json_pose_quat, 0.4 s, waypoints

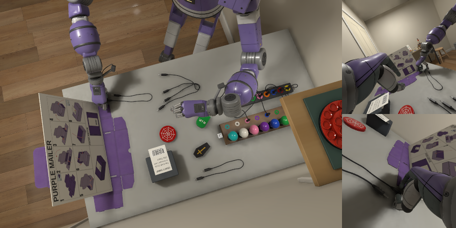R 552 -208 -3, 1 0 -100, 91 42 1, 10, tips 17 29 107, 18 64 107, 6 44 75, -10 40 66. L 498 140 193, 17 -55 -82, -48 68 -55, 13, tips 15 -27 124, 15 -66 125, 6 -44 74, -10 -40 66. Base. Camera 746 213 1181, -22 -9 -97, -40 92 1
{"right": {"position": [0.552, -0.208, -0.003], "rotation": [0.003, 0.539, 0.842, 0.005], "gripper": 0.010, "thumb": [0.017, 0.029, 0.107], "index": [0.018, 0.064, 0.107], "middle": [0.006, 0.044, 0.075], "ring": [-0.010, 0.040, 0.066]}, "left": {"position": [0.498, 0.140, 0.193], "rotation": [0.007, -0.261, 0.918, -0.300], "gripper": 0.013, "thumb": [0.015, -0.027, 0.124], "index": [0.015, -0.066, 0.125], "middle": [0.006, -0.044, 0.074], "ring": [-0.010, -0.040, 0.066]}, "base": [0.000, 0.000, 0.000]}

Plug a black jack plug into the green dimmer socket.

{"right": {"position": [0.550, -0.209, -0.007], "rotation": [0.000, 0.540, 0.842, -0.001], "gripper": 0.007, "thumb": [0.017, 0.032, 0.106], "index": [0.017, 0.062, 0.108], "middle": [0.006, 0.043, 0.074], "ring": [-0.010, 0.040, 0.067]}, "left": {"position": [0.499, 0.140, 0.192], "rotation": [0.007, -0.261, 0.918, -0.299], "index": [0.016, -0.066, 0.125]}}
